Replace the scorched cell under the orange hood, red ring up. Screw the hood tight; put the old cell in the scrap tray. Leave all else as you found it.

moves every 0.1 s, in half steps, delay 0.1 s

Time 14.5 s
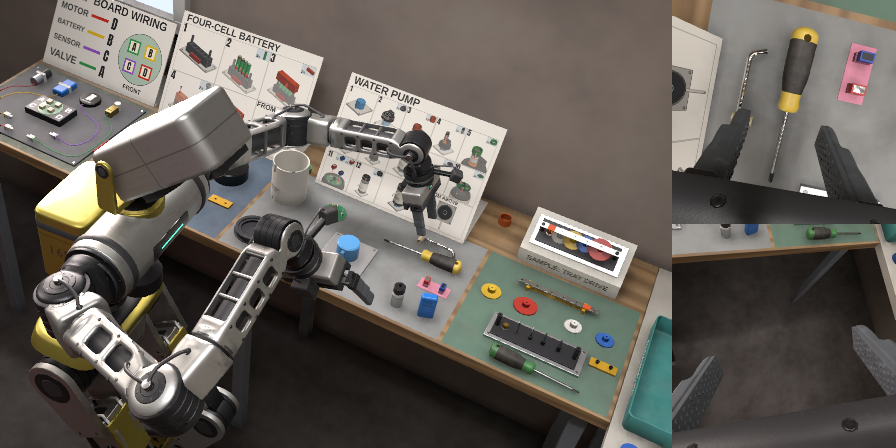C542 R530765490552582525581463454110e466750421 L590826607529595491454505412056e507782635

L514586486
L516574487
L513564490
L514550493
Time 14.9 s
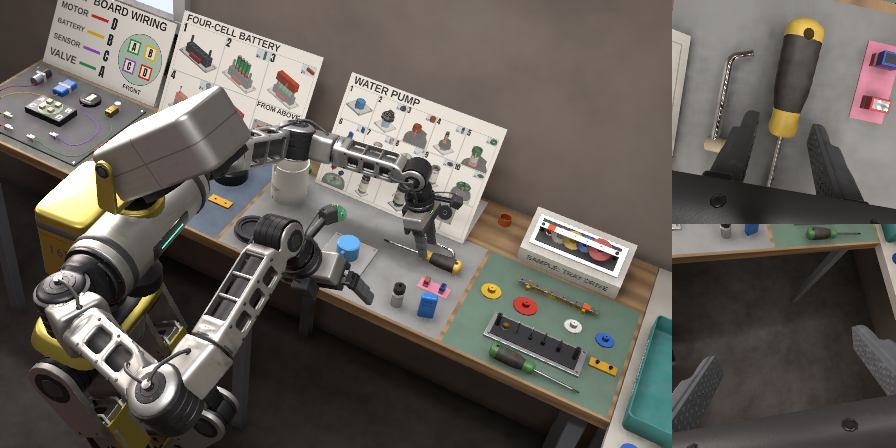C542 R530765490552582525581463453110e466750421 L593844604528596490453505412042e509789631

L508528496
hold
hold
hold
L500500500500500500460
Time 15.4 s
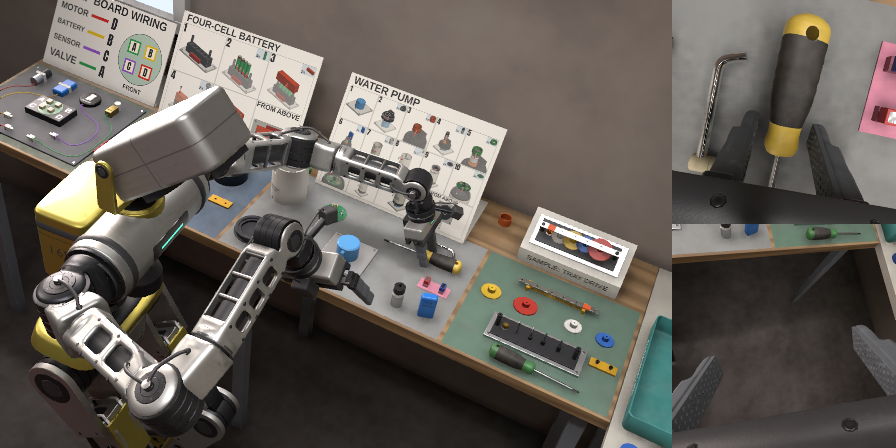C542 R530765490552582525581463453110e466750421 L595849603528595490453505412042e510792629

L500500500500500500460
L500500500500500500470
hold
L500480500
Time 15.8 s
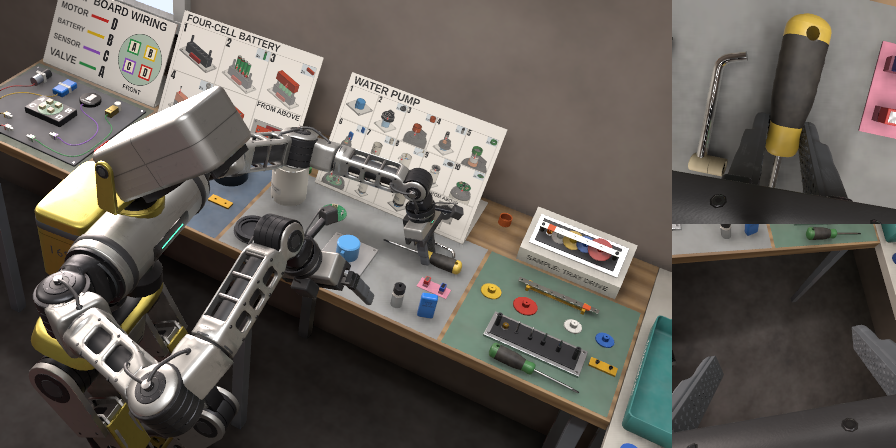C542 R530765490552582525581463453110e466750421 L595849603528595490453505412026e510792629

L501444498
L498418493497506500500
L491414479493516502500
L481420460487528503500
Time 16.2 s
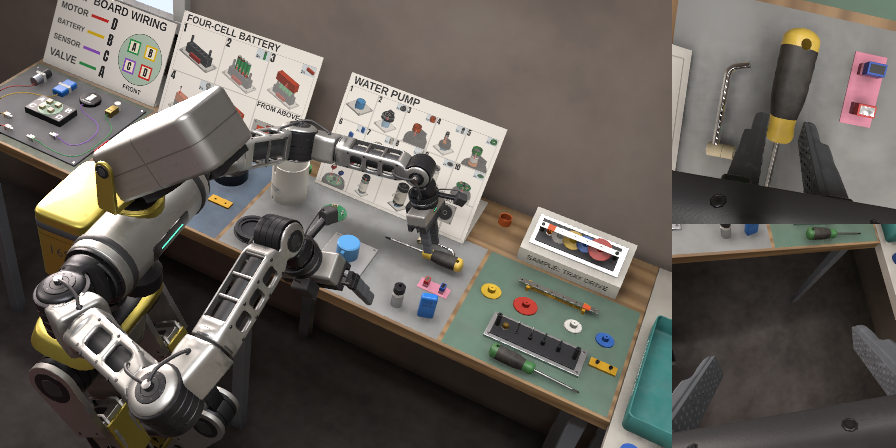C542 R530764490552582525581463453110e466750421 L594836602528595488450504414027e510788630

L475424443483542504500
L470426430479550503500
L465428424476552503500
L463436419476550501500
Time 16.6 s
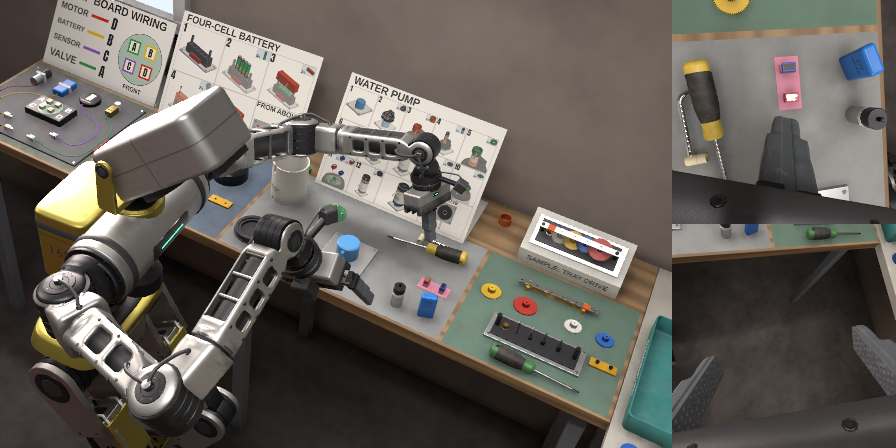C542 R530765490552582525581463453110e466750421 L589819589519593468425492434000e512785630

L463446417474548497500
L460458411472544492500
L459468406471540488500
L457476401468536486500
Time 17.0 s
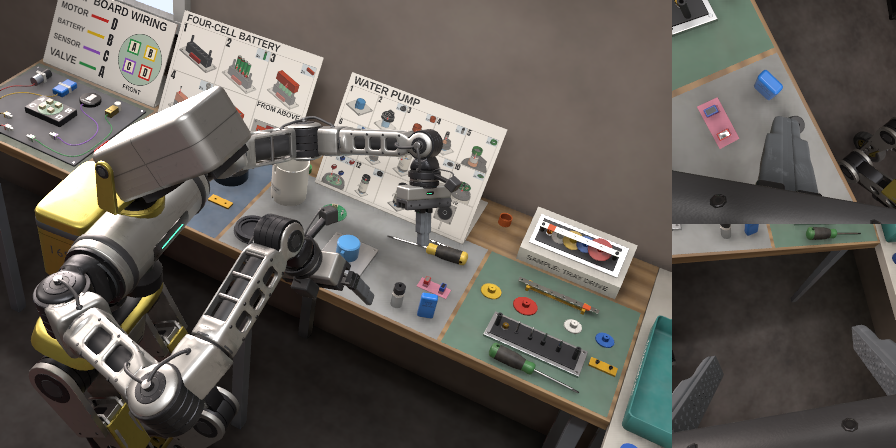C542 R530765490552582525581463453110e466750421 L580808570507584446407487467000e514786627

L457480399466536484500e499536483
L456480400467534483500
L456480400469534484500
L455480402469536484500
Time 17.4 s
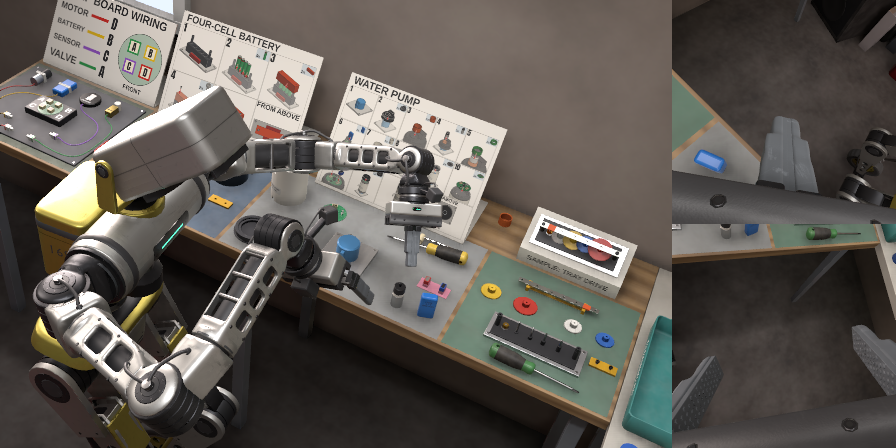C542 R530765490552582525581463454110e466750421 L571803547500568426400494495000e514792624

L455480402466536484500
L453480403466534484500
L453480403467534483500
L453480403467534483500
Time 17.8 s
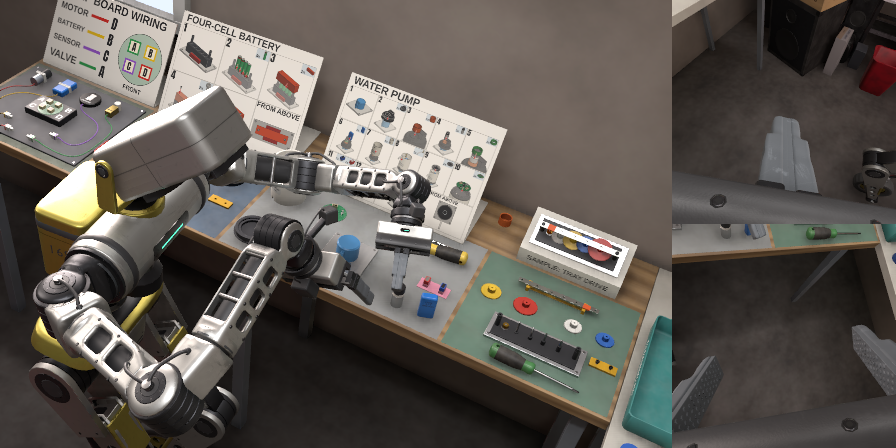C542 R530765490552582525581463453110e466750421 L561799526485549414403509522000e517801615

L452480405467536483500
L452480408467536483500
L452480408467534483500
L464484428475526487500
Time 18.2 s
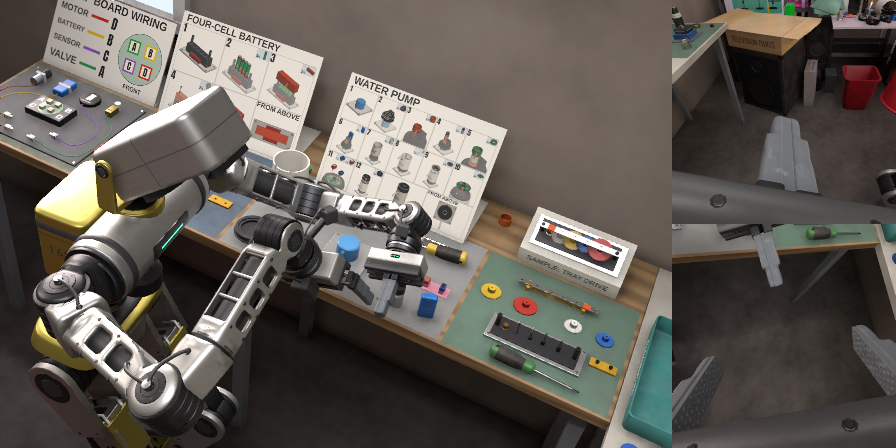C542 R530765490552582525581463453110e466750421 L551794505466530411414530542000e520807599

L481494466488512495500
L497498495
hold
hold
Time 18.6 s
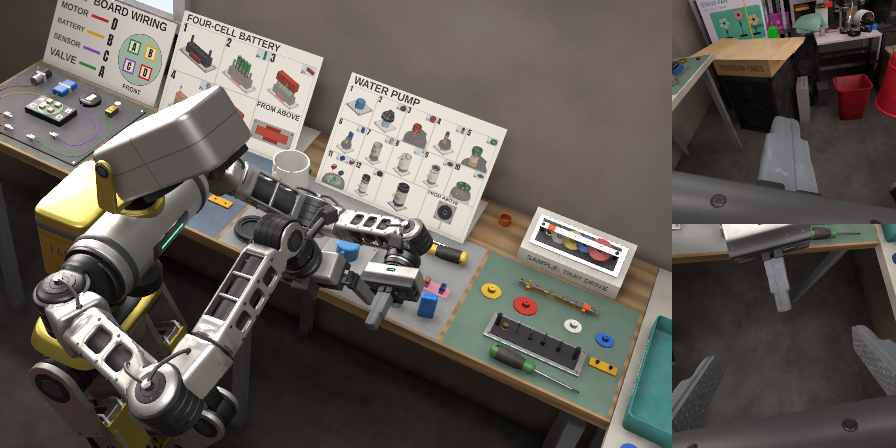C542 R530764490552582525581463454110e466750421 L547793498460524412419537547000e521809590

L522504539516482509514
L542508577533464517518e495480571
L552506593539458519500
L551508592540458521509
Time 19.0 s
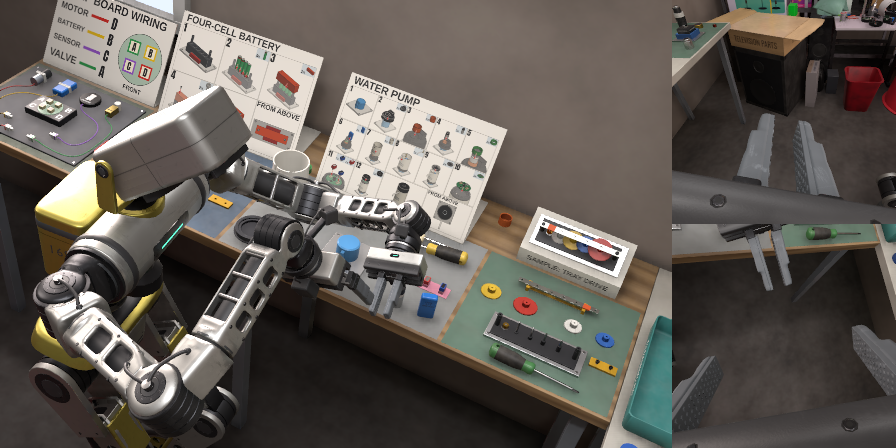C542 R530764491552582526581463454110e466750421 L553794509473535410410523537018e520807598

L551508592540458521500
L548508595540458521509
L548508595539458519500
L548508595539458519508
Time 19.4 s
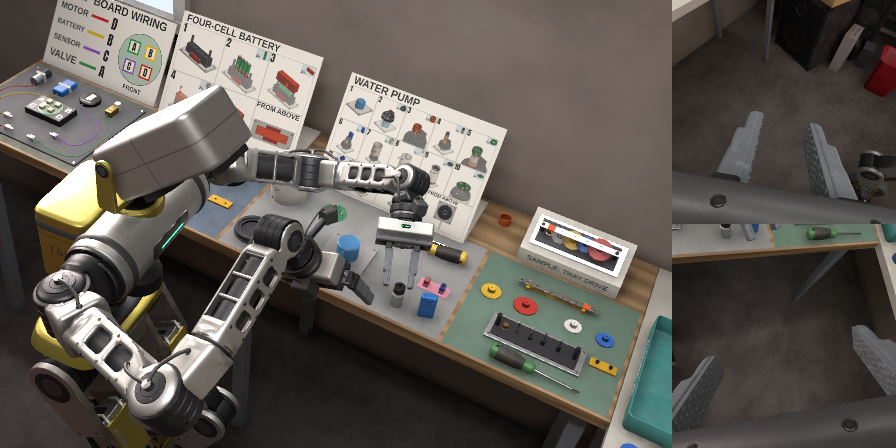C542 R530765490552582526581463453110e466750421 L564795529493558419400501509036e519798614

L547510597537458521500
L545510598537458521509
L544512597537458518500
L545514595534458516503
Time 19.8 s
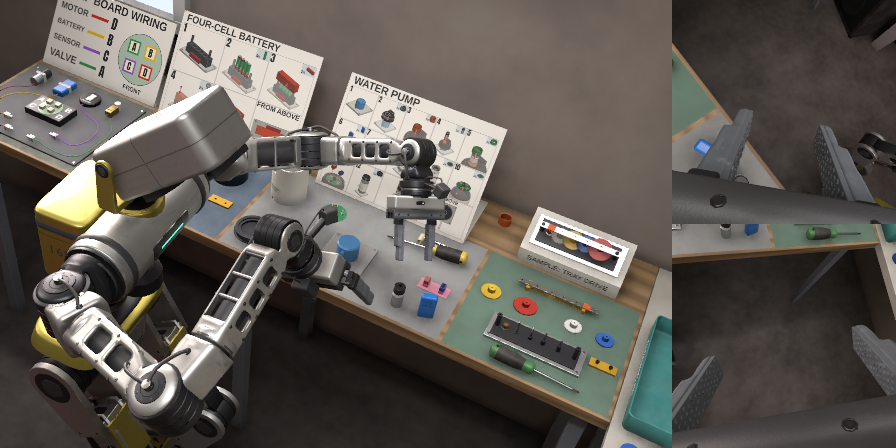C542 R530765490552582526581463453110e466750421 L574798551505579438404487475053e518788622

L544520594531458513500
L544524594528458508500
L543530591524458502500
L543536589521460500500
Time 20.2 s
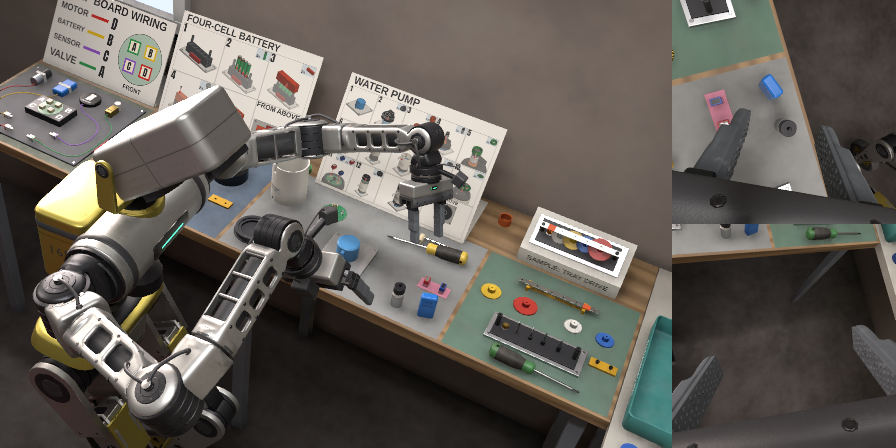C542 R530765490552582525581463453110e466750421 L583802572515591461419488443056e518782625

L542540590520460498500
L542540590518458497500
L542542590517458496500
L538538582517462496500
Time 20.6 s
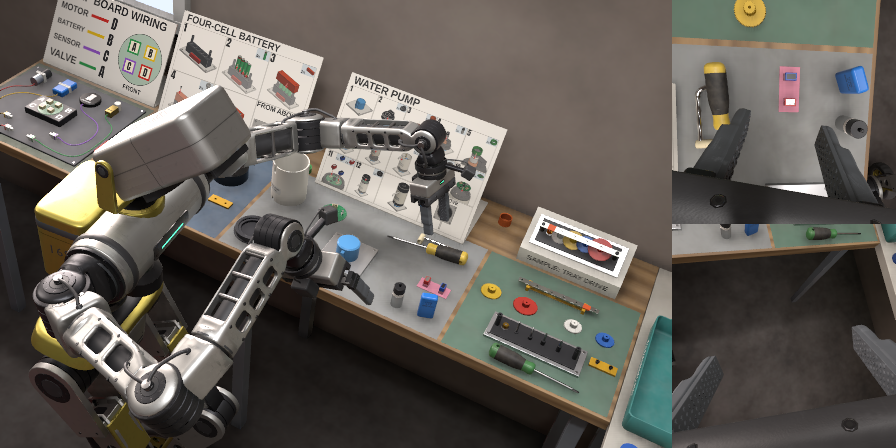C542 R530764490552582526581463453110e466750421 L592811592525595480440499420056e515781628

L523524551511476499500
L507506516504492498500
hold
hold
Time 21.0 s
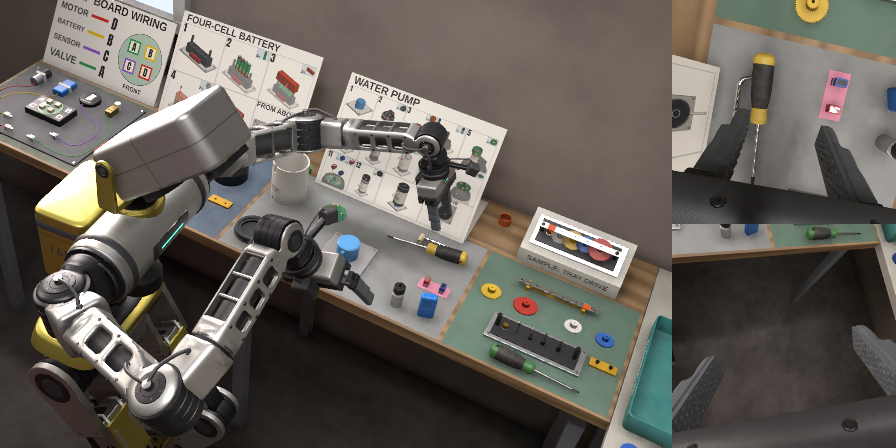C542 R530765490552582526581463453110e466750421 L596815601528595490453505412056e515781629

L501500498
hold
L500520506500498503492
L500554521502494507500
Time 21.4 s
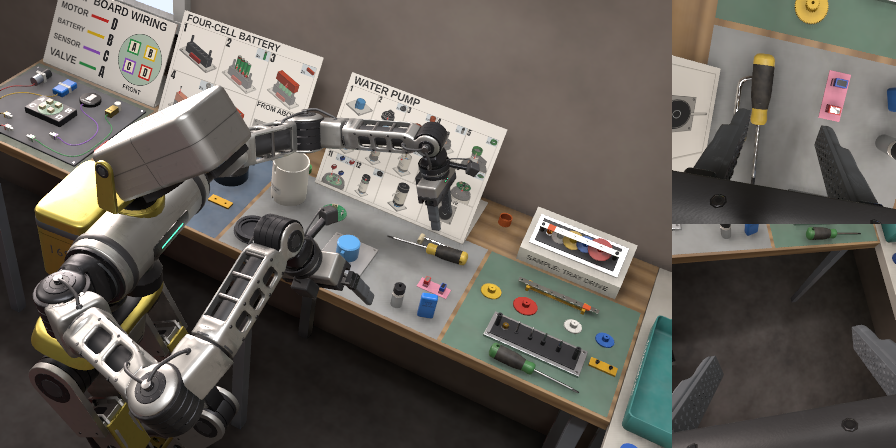C542 R530765490552582526581463453110e466750421 L596815601528595490453505412051e514781629

L501578530505490509492
L500584534505488509500
L500576528504490508496
L502566520503494505500
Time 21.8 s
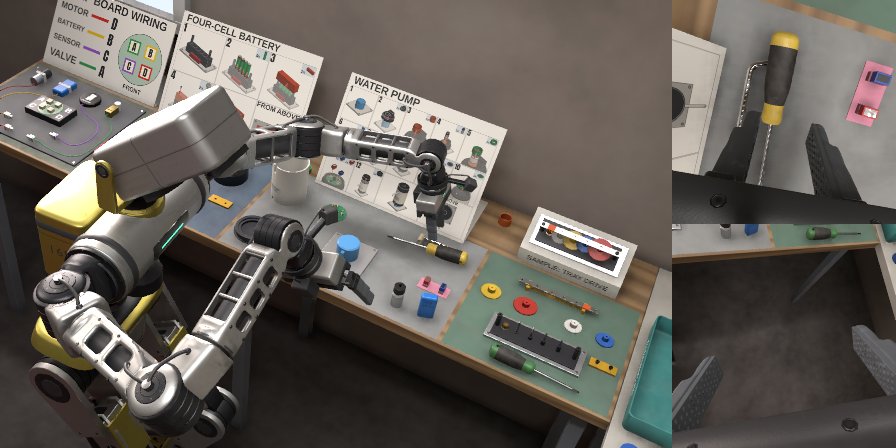C542 R530765490552582526581463453110e466750421 L596832608522597495459505409036e514784628

L504556511503496503500
L507548504502498501500
L509542502
L508540499
